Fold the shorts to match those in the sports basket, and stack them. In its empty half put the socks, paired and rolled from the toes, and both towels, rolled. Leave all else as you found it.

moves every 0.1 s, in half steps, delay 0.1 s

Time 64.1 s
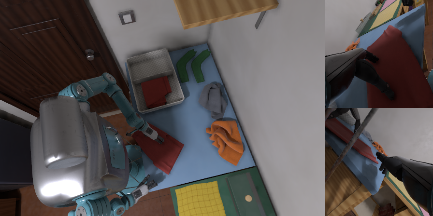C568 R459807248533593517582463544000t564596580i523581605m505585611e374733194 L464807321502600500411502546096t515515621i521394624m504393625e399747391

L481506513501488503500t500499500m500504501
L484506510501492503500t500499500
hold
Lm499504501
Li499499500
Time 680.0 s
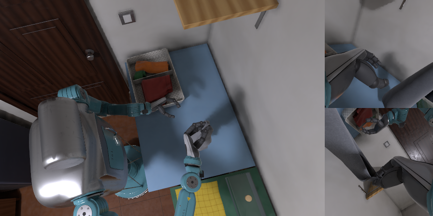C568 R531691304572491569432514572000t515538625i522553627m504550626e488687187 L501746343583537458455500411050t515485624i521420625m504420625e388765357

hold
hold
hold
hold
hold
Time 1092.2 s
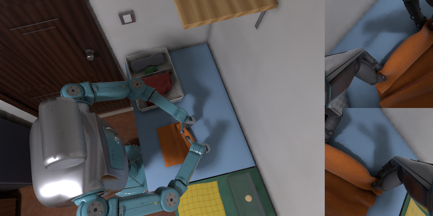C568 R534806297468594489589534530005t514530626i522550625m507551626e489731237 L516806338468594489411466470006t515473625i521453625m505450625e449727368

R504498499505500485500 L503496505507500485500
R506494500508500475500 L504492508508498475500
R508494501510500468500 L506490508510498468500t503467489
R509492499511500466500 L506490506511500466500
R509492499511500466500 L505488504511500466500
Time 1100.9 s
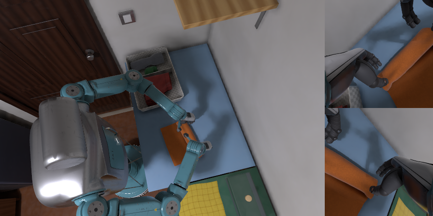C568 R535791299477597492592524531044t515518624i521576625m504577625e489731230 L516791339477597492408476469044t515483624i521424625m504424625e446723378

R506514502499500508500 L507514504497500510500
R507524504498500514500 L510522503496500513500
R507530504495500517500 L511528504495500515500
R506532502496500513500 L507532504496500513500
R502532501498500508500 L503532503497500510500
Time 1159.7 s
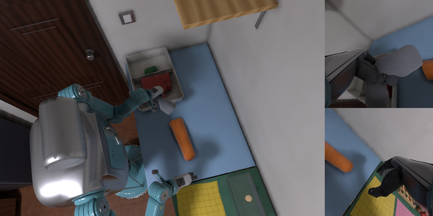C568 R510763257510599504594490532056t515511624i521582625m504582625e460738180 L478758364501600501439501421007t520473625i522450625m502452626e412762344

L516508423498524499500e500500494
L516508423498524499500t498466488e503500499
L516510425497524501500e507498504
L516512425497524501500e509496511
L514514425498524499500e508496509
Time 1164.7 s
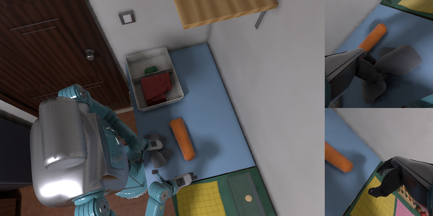C568 R510763257510599504594490532056t515511624i521582625m504582625e460738180 L468802301485599494406484469006t523474626i521451625m504454625e399766345

hold
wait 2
Lt495470490i498515493m500504497
Lt494488496i500495500m500487501
Lt492510499i500473502m500467503
Lt493518499i501470500m500467501
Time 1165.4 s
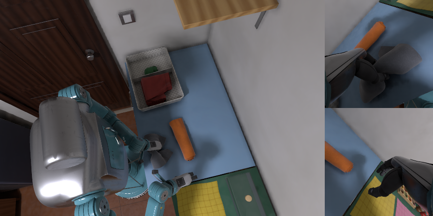C568 R510763257510599504594490532056t515511624i521582625m504582625e460738180 L467803301484599494406483469011t521472625i521446626m503447626e399766345

Lt495522499i500475498m501477498
Lt498513499i500484497m501488497
Lt499504500i500493499
Lm500497500
Li500500501
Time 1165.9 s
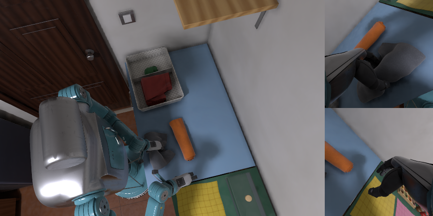C568 R510763257510599504594490532056t515511624i521582625m504582625e460738180 L467803301484598494406483469062t514492624i521415625m505415625e399766345

Lt501499500
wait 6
L500498500
L500494500
L502492501
L502490501
L500490500
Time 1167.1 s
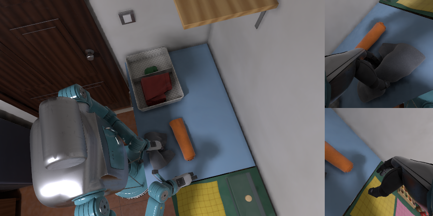C568 R510763257510599504594490532056t515511624i521582625m504582625e460738180 L467802301484598494406483469061t515491624i521415626m504415625e399766345

L500490500
L500490500
L501490498
hold
L500498500
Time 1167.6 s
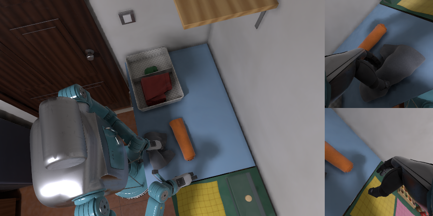C568 R510763257510599504594490532056t515511624i521582625m504582625e460738180 L467799301484598494406483469061t515491624i521415626m504415625e400766345

hold
hold
hold
L500486500501500498500t500506500i500494500m500494500
L504472501501500496500t500511500i500489500m500489500
L508458502504500495500t500516500i500485500m500484500
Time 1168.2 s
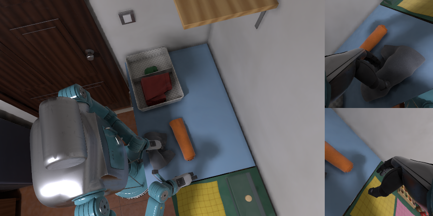C568 R510763257510599504594490532056t515511624i521582625m504582625e460738180 L467797301485599494406484469066t515493624i521412626m504412625e400766345

L513452506504500495500t500513500i500491501m500488500e523494501
L518456508502500494500i500494500m500493500e527494502
L522466509502500494500i500497500e525494502
L530474512502500494500
L539478515502500494500
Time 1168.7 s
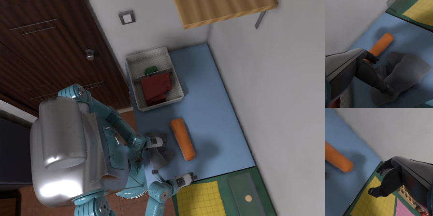C568 R510763257510599504594490532056t515511624i521582625m504582625e460738180 L472787303490599496406489469095t515508624i521399626m504398625e405764345

L549482518502500494500
L553484517502500494500
L557488520502500494500
L558490521502500494500
L557494520502500494500
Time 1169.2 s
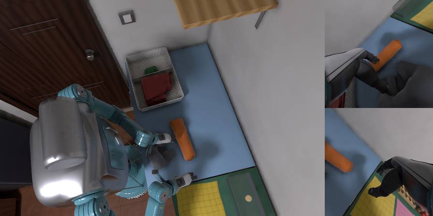C568 R510763257510599504594490532056t515511624i521582625m504582625e460738180 L487782308495600499405495469095t515509624i521400626m504398625e415761346

L553498519502498494500
L549502518
L547506517501498496500e527486509
L547512517501498496500
L549518518
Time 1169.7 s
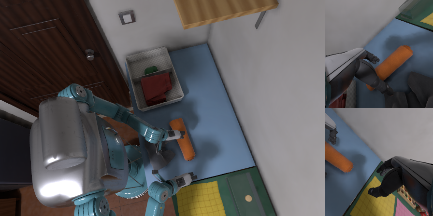C568 R510763257510599504594490532056t515511624i521582625m504582625e460738180 L500783313498600500406498467095t515509624i521400626m504398625e422758347

L549522518501498498500
L547524517501496496500
L537522514e520488511
L526516510e520486521
L513510506e513490517
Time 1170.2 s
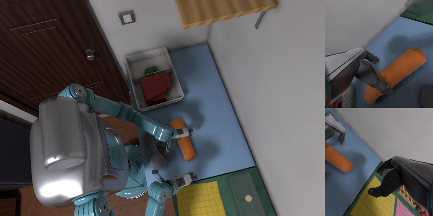C568 R510763257510599504594490532056t515511624i521582625m504582625e460738180 L511789317500600501406500465095t515509624i521400626m504398625e428754349

L504504501
hold
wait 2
L500508500
L500518500
L500530500
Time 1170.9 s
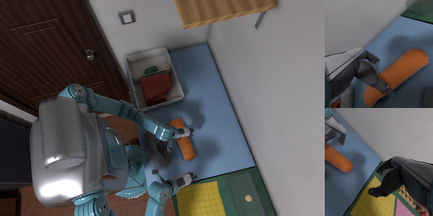C568 R510763257510599504594490532056t515511624i521582625m504582625e460738180 L512790318500600501406500465095t515509624i521400626m504398625e428754349

L500536500
L499540502498498499500
L499542502
L499542502
L500538500
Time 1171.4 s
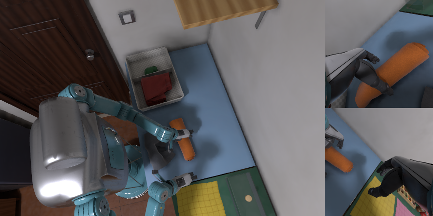C568 R510763257510599504594490532056t515511624i521582625m504582625e460738180 L512801318500600500406500465095t515509624i521400626m504398625e426755348

L500532500
L500524500
L500512500
hold
hold
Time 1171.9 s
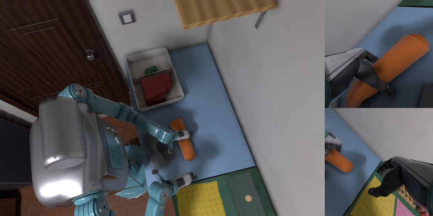C568 R510763257510599504594490532056t515511624i521582625m504582625e460738180 L512807318500600500406500465095t515509624i521400626m504398625e425756347

Lt500494500i500502499m500505500
Lt500488500i500507499m500511500
Lt500488500i500507499m500512500
Lt500489500i500505499m500512500
Lt500488500i500507499m500512500
Lt500487500i500511500m500512500
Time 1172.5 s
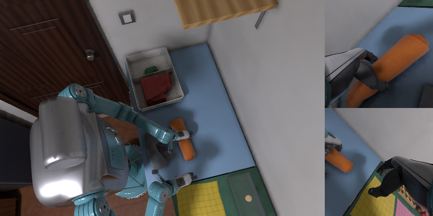C568 R510763257510599504594490532056t515511624i521582625m504582625e460738180 L512807318500600500406500465069t515494624i521408626m504412625e425756347

Lt500489500i500510500m500512500
Lt500490500i500511500m500512500
Lt500491500i500512500m500512500
Lt500491500i500512500m500506500
Lt500491500i500511500m500506500
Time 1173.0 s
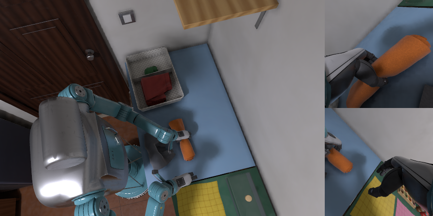C568 R510763257510599504594490532056t515511624i521582625m504582625e460738180 L512807318500600500406500465040t515480625i521423626m504429626e425756347

Lt501495499i500504499m500504499
Lt501484496i500510497m500509498
Lt502474492i499516495m500513496
hold
Lt502484495
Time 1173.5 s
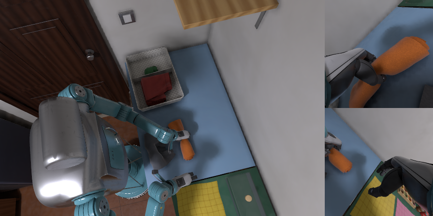C568 R510763257510599504594490532056t515511624i521582625m504582625e460738180 L512806318500600500406500465017t515468623i521437624m504436625e425756347

Lt502488496i500507498m500506498
Lt501491498i500505499m500505499
Lt501494499i500503500m500504500
Lt501497499i500502500
Lt500498500i500502500
L498504499500500500500t500499500i500501500m500504499
Lt500499500m500503499
Lt500499500i500500501
Lt500499500
Lt500499500m500502500
Lt500499500
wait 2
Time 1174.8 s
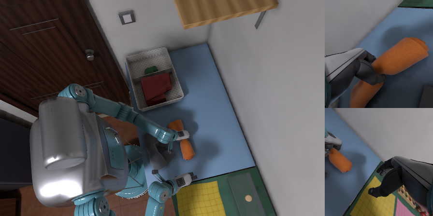C568 R510763257510599504594490532056t515511624i521582625m504582625e460738180 L512806318500600500406500465019t516472624i521436626m504439626e425756347

hold
hold
Lt500499500
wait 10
L500496500
L500490500
L500480500
L499472502
L499468502
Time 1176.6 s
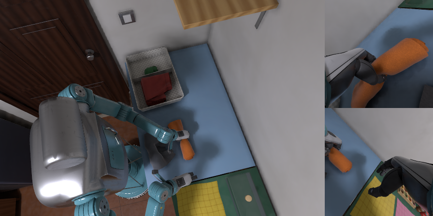C568 R510763257510599504594490532056t515511624i521582625m504582625e460738180 L512804318500600500406500465020t515472625i521436626m504439626e425756348

L499468502
L500468500
L500468500e508494509
L500470500
L500468500
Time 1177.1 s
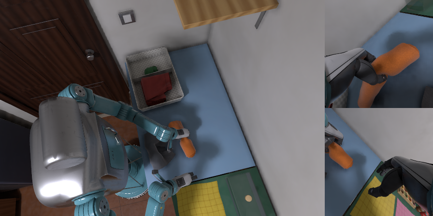C568 R510763257510599504594490532056t515511624i521582625m504582625e460738180 L511796318500600500406500465020t516472625i521436626m504440626e426755349

L498468499
L498470499
L500476500
L500482500
hold
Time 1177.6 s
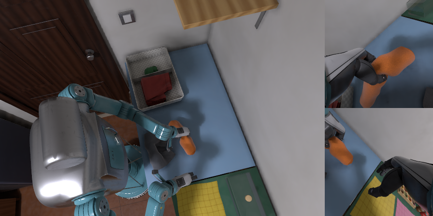C568 R510763257510599504594490532056t515511624i521582625m504582625e460738180 L511789318500600500407500465020t516472625i521436626m504440626e428754350

hold
L500500500
hold
hold
hold
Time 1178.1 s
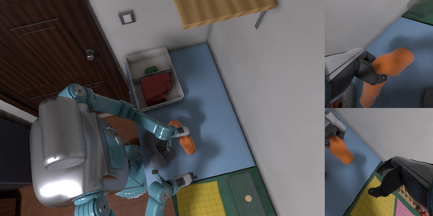C568 R510763257510599504594490532056t515511624i521582625m504582625e460738180 L511787318500600500406500465020t516472625i521436626m504440626e428754350

hold
hold
hold
hold
hold
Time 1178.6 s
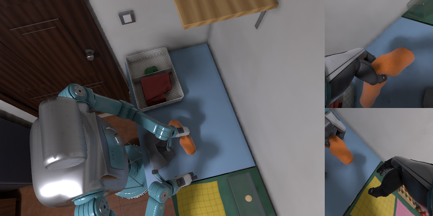C568 R510763257510599504594490532056t515511624i521582625m504582625e460738180 L511787318500600500406500465020t516472625i521436626m504440626e428754350

hold
hold
hold
hold
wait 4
L495488509500496500500
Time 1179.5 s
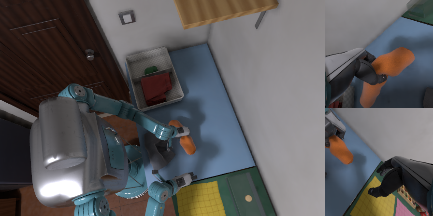C568 R510763257510599504594490532056t515511624i521582625m504582625e460738180 L511787318500600500406500465020t516472625i521436626m504440626e428754350

L489474520500492500500t500494499i500503499m501503499
L481460532500486500500t500490497i500505498m501504498
L476450541502480501500t500488497i500507498m500505498
L473448544502478501500
L475452546499476502500t501489497
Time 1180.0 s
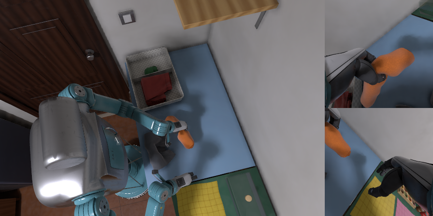C568 R510763257510599504594490532056t515511624i521582625m504582625e460738180 L506777326501600500412501452014t514469624i521439625m504441625e427754353

L474458548499476502500e500498519
L475466551501478503500t502490498e499498523
L475476553502478501500t502491498e493500521
L475482553502480501500
L474486555502480501500t502492498i500504499
